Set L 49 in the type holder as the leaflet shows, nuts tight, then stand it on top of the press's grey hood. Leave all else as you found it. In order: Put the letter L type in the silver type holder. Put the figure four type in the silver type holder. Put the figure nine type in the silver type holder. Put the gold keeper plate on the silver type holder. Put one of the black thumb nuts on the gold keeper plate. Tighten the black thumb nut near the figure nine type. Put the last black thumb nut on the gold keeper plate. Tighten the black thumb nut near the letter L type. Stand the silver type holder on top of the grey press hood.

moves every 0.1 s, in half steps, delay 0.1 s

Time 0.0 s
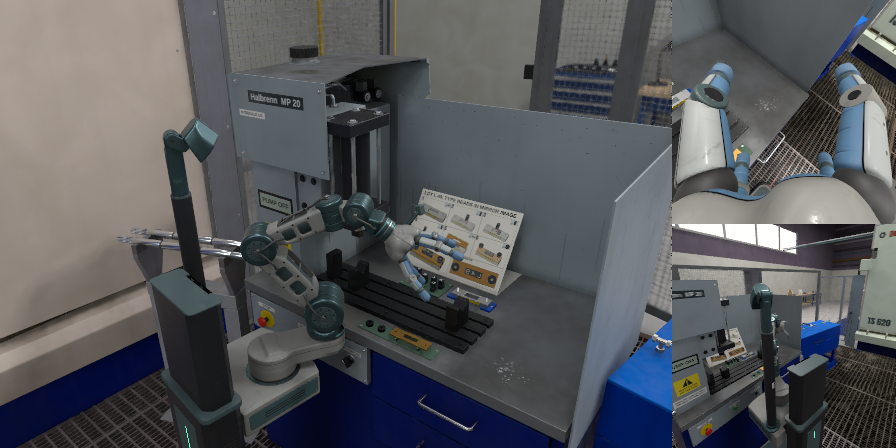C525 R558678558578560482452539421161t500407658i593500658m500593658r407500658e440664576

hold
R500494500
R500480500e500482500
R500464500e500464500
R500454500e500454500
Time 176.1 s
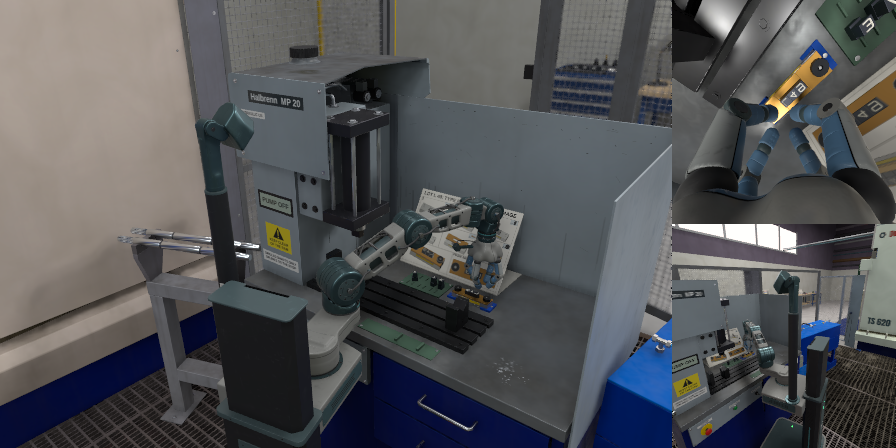C525 R613741643500600500567500574029t500476657i524500657m500524658r477500657e548675613

hold
hold
hold
Rt500496501i506500502m500504501r494500502
Rt500480505i526500506m500520505r477500506
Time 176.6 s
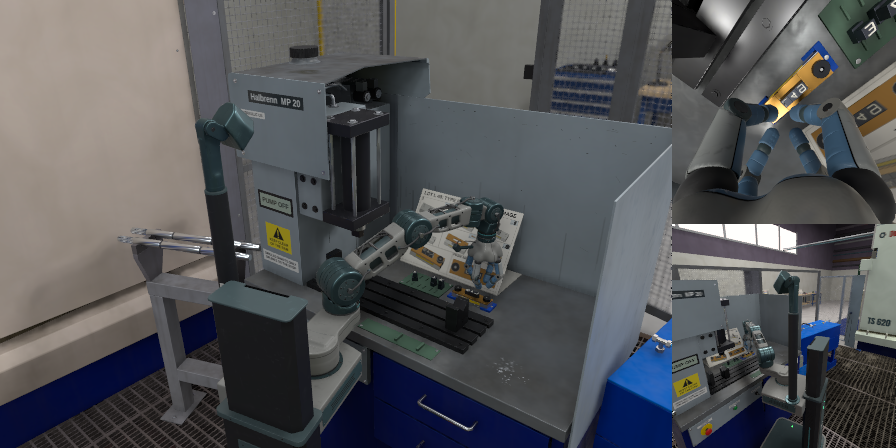C525 R613741643500600500567500575030t500475658i525500657m500524658r476500657e548674613

Rt500458506i556500504m500545506r432500501
Rt500444500i578500490m500559500r413500484
Rt500456495i566500482m500550494r434500481
Rt500472494i540500482m500530493
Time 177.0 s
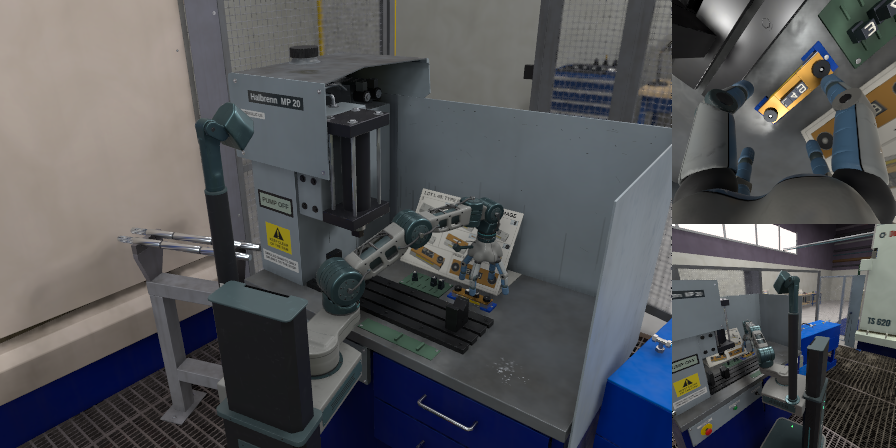C525 R613741643500600500567500575143t500418661i599500656m500580662r395500652e548674613

Ri519500488r486500490
Ri514500489r488500491
Ri510500492
R498502496t500512500m500489500
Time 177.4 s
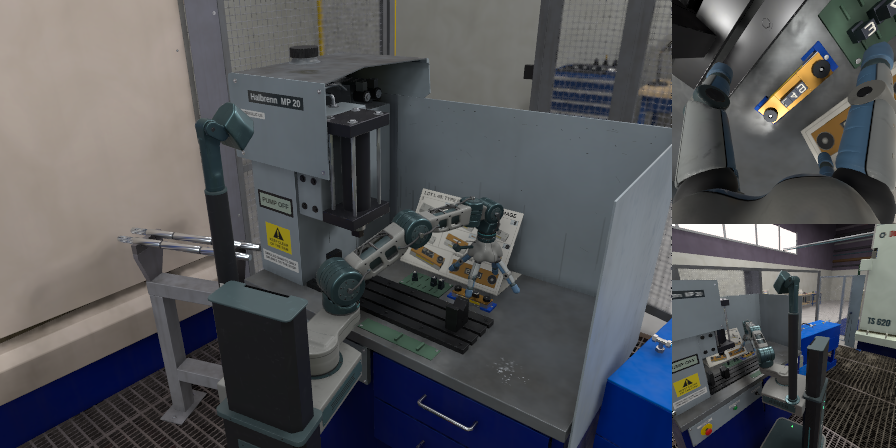C525 R613741643500600500567500575161t500406658i621500640m500593658r378500640e548674613

R495508487500502500500
R495512485t500510499m500489499
R497512492500502500500t500510499m500490499
R500514497t500511500m500489500
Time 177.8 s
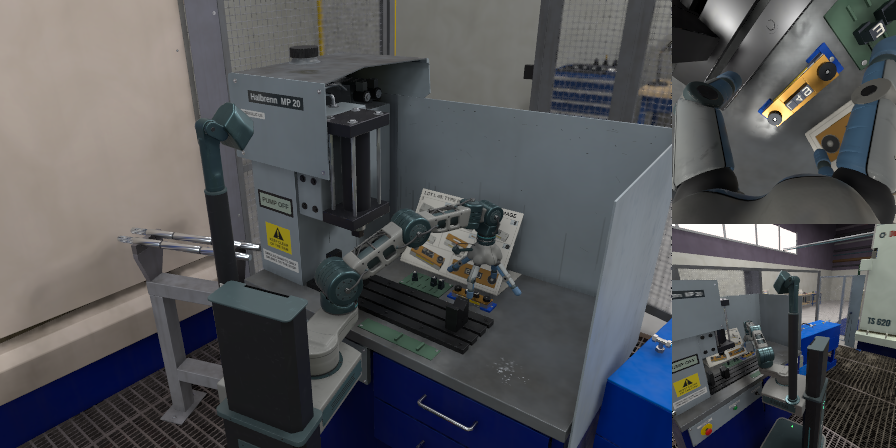C525 R612743641500600500567500574139t500421658i624500638m500579658r376500638e547673612

R500514500t500512500m500488500
R500512500t500512500m500488500
R500512500t500511500m500489500
R500514500t500512500m500488500
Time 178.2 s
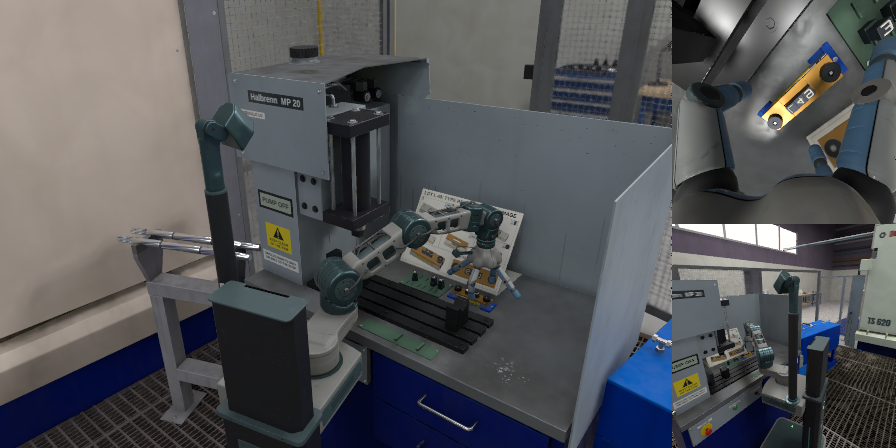C525 R612746641500600500568500574109t500437658i624500638m500565658r376500638e547674612

R500512500t500512500m500488500
R500512500t500512500m500488500
R500512500t500512500m500488500e500510503
R500518500t500512500m500488500e502514504
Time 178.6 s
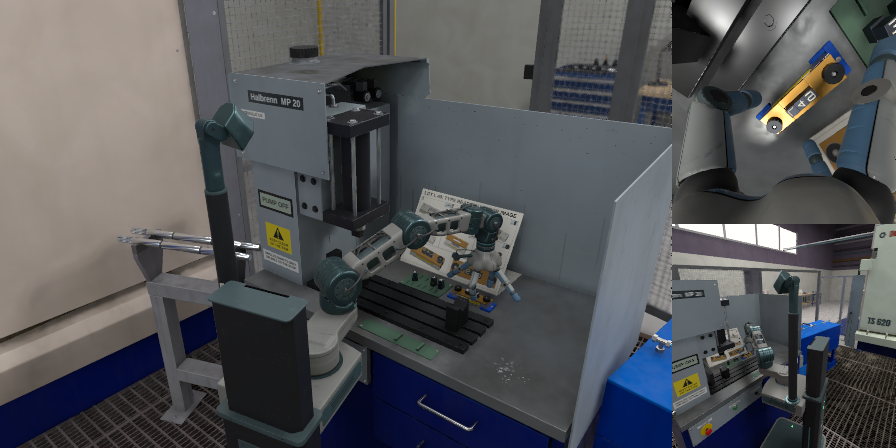C525 R612748641500600500568500574080t500452658i624500638m500551658r376500638e547676612

R500524500t500507500m500488500
R500528500500500500500t500506500m500494500
R500530500m500494500
R500526500t500504499m500495499
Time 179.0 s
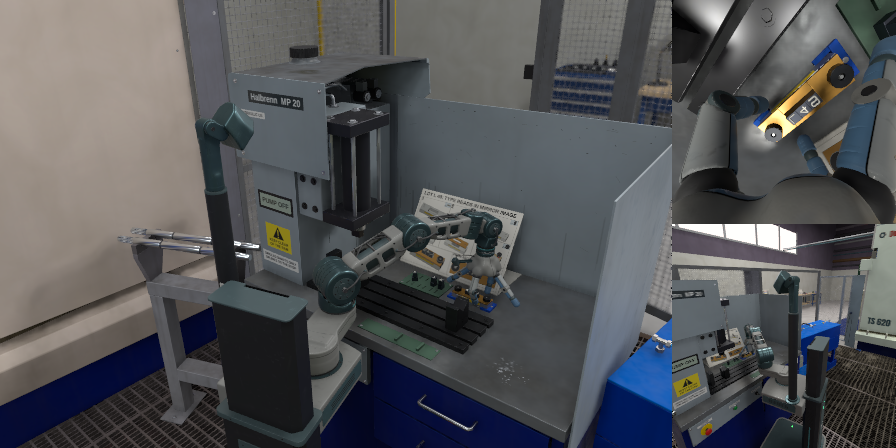C525 R612754641499600500568501574060t500461658i624500638m500540658r376500638e547678613

R500516500t500509497i497500502m500487496r503500503
R499508499t500501500i500500499m500499500r500500499
Rt500498501i501500499
R500500500
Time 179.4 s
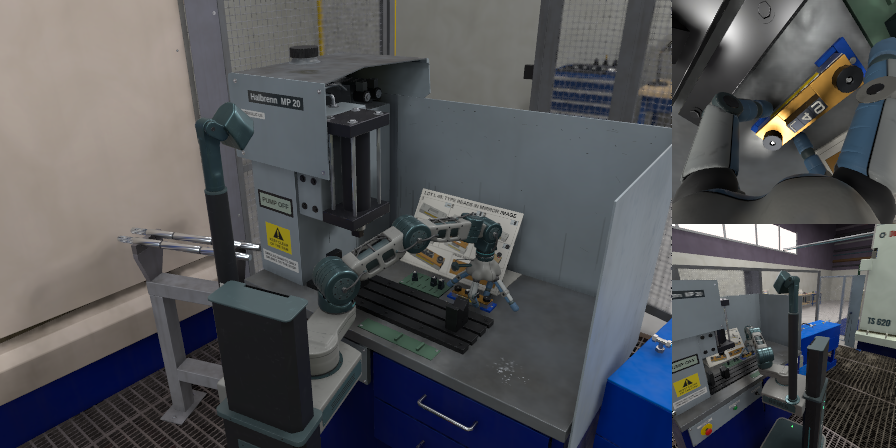C525 R612757641500600500568500574052t500465657i623500639m500535657r376500639e547679613

hold
Rt500499500
Rt500512500m500488500
hold
Rt500512500m500488500
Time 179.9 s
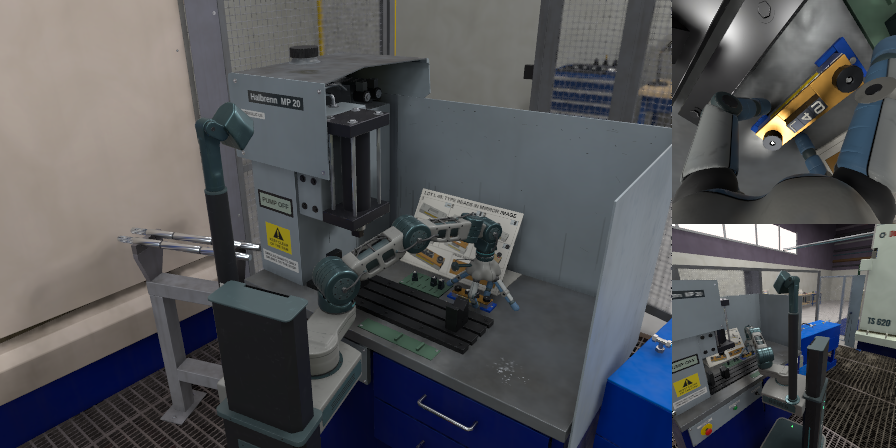C525 R612757641500600500568500574044t500469658i624500638m500532658r376500638e547679613

Rt500502499m500497499
Rt500512494i496500504m500482491r502500502
Rt500522487i493500506m500467480r506500505
Rt500527484m500461474r507500506
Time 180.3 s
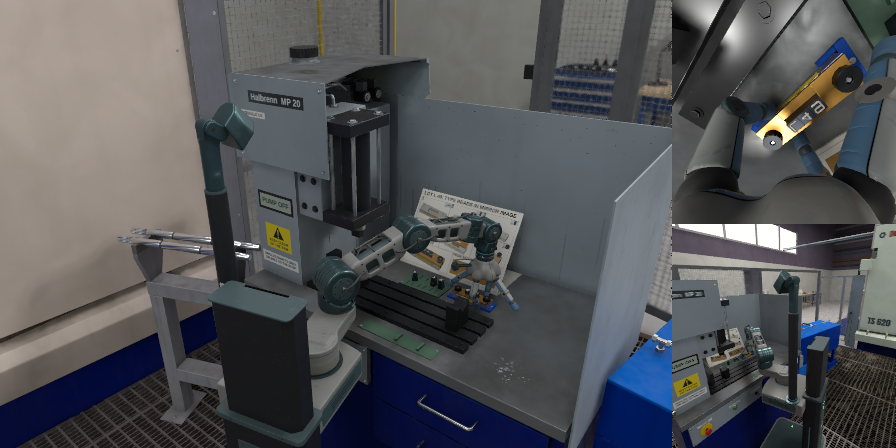C525 R612757641500600500568500574035t500474657i622500640m500527657r377500639e547679613

Ri493500505r507500506
R499496499t500527485i493500505m500460474r507500505
R499490499i493500505r507500505
R501482499i493500505r507500505
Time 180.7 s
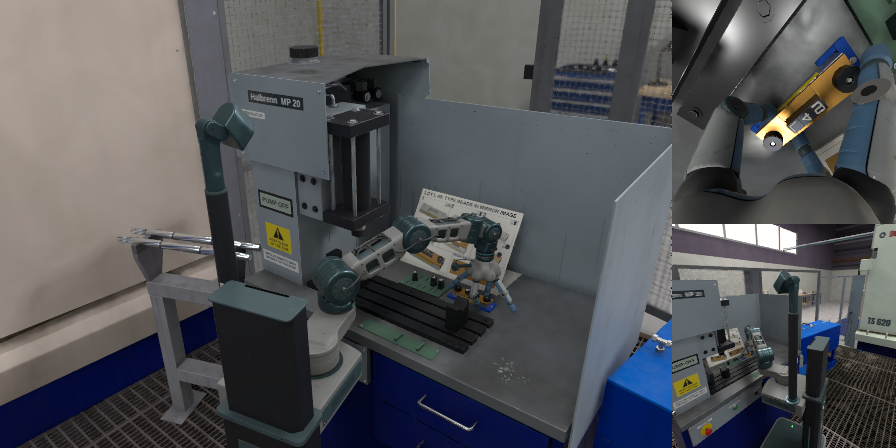C525 R612757641500600500568500574033t500475656i616500645m500527657r386500646e547679613

R504474496i493500505r507500505
R508464491i493500505r507500505
R515458484i493500505
R519454482i493500505r501500501
